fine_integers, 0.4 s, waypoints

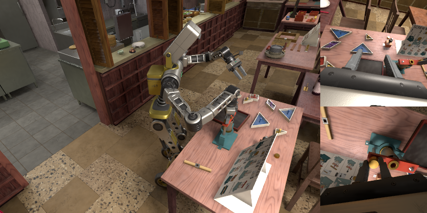R 418 -271 223, -1 0 -100, -3 100 0, 27. L 526 38 369, 63 -44 -64, -57 -82 1, 60. Base. Camera 223 -1200 1009, -18 78 -60, 98 19 -6
41772,-27064,22288,478,-31350,49,2688,52650,3795,36937,25132,-7844,11737,5979,0,0,0

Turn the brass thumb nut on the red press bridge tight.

41778,-27115,22339,-12517,-28791,118,14,52612,3793,36957,25226,-7809,11740,5979,6,-6,-3
